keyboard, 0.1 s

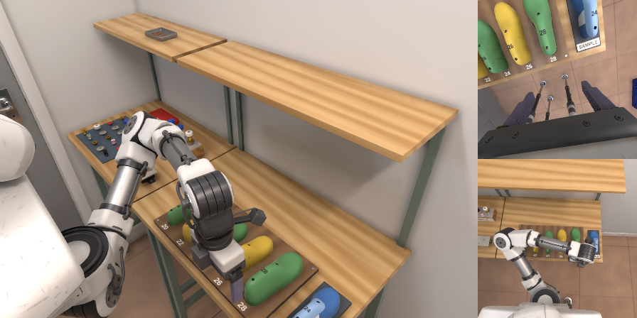R -69 590 409, 0 100 1, 60 1 -80, 90. Base. Camera 765, -3 59 81, 100 6 0

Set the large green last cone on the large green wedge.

> r1
